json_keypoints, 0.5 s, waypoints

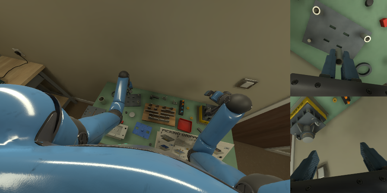R 500 -290 384, 61 -11 -79, 38 91 18, 94. L 563 309 119, 0 0 -100, -56 83 0, 17. Base. Camera 97 19 902, 51 14 -85, 27 -96 0
{"right": {"points": [427.5, -277.0, 479.0, 478.4, -341.2, 374.5, 522.2, -237.9, 394.5]}, "left": {"points": [563.2, 308.6, 238.9, 552.3, 324.2, 119.0, 573.0, 293.5, 118.9]}, "base": [0.0, 0.0, 0.000]}

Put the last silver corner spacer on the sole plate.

{"right": {"points": [427.5, -277.3, 479.0, 478.4, -341.5, 374.4, 522.2, -238.2, 394.4]}, "left": {"points": [624.4, 237.2, 211.3, 617.7, 250.0, 91.3, 631.0, 224.2, 91.3]}, "base": [-0.2, 0.2, 0.000]}
